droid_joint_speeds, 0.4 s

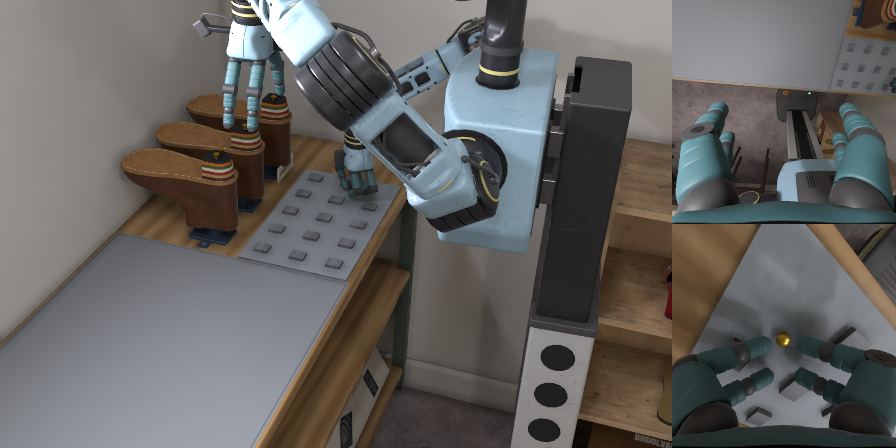R joints 33 80 -66 98 -105 59 75, 375 -437 0, 0 0 -100, -58 81 0, 20, tips 19 -18 109, 19 18 109, -19 18 109, -19 -18 109. L joints 149 33 -116 94 -42 99 -37, 404 138 485, 0 0 -100, 0 -100 0, 112, tips 19 66 131, 19 -66 131, -19 -66 131, -19 66 131. Torso joints 714. Base. Camera -43 1357 1088, 21 -82 -54, -97 -26 2

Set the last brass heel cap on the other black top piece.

[-0.01, -0.03, 0.00, -0.04, -0.01, -0.01, -0.01, 0.82, 0.000, 0.000, 0.000, 0.000, 0.000, 0.000, 0.000, 0.000, 0.000, 0.000, 0.000, 0.000, 0.00, -0.01, 0.00, -0.01, 0.00, 0.00, 0.00, 0.00, 0.000, 0.000, 0.000, 0.000, 0.000, 0.000, 0.000, 0.000, 0.000, 0.000, 0.000, 0.000, 0.000, 0.000, 0.000, 0.000]
